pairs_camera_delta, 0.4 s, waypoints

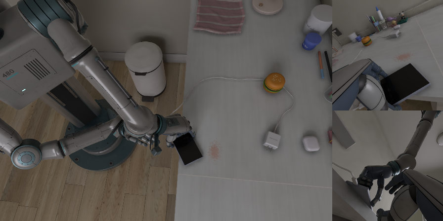R -37 100 796, 86 45 -25, -6 -39 -92, 46, tips 14 17 122, 21 78 123, 4 78 123, -13 79 120, -28 80 107. L 60 103 780, 19 56 81, -90 43 -9, 44, tips 15 -4 122, 15 -90 122, 6 -36 87, -8 -31 78, -18 -32 70. Camera 766, -8 -41 -91

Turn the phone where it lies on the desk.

R: position x=+0 y=+0 z=+0 grip=-1 thumb thumb_x=+0 thumb_y=+0 thumb_z=+0 middle middle_x=+0 middle_y=+0 middle_z=+0 ring ring_x=+0 ring_y=+0 ring_z=-1 little little_x=+0 little_y=+0 little_z=+0 | L: position x=+0 y=+0 z=+0 rotation rx=-0.1 ry=-0.2 rz=-0.4 grip=-19 thumb thumb_x=+1 thumb_y=-18 thumb_z=-1 index index_x=+1 index_y=+16 index_z=+1 middle middle_x=+1 middle_y=+3 middle_z=-7 ring ring_x=+0 ring_y=+2 ring_z=-6 little little_x=+3 little_y=+2 little_z=-7
